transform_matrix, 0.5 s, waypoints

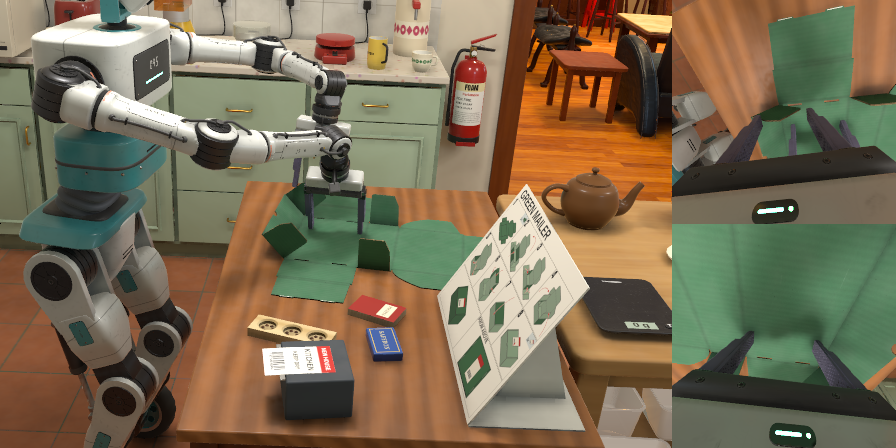R 551 105 818, 0 35 -94, -100 -1 0, 110. L 481 175 888, -10 -10 -99, 99 2 -10, 83. Base. Camera 800 -1629 1614, -13 90 -41, 99 16 5
right matrix: 0.014 -1.000 -0.004 0.551 -0.936 -0.015 0.350 0.105 -0.350 -0.001 -0.937 0.818; gripper: 0.110
left matrix: -0.026 0.995 -0.100 0.481 0.995 0.016 -0.102 0.175 -0.100 -0.102 -0.990 0.888; gripper: 0.083
base: 0.000 0.000 0.000

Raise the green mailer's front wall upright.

right matrix: 0.022 -1.000 -0.007 0.549 -0.939 -0.023 0.342 0.105 -0.342 -0.001 -0.940 0.803; gripper: 0.111
left matrix: -0.025 1.000 0.002 0.531 0.994 0.025 -0.106 0.175 -0.106 -0.001 -0.994 0.892; gripper: 0.078
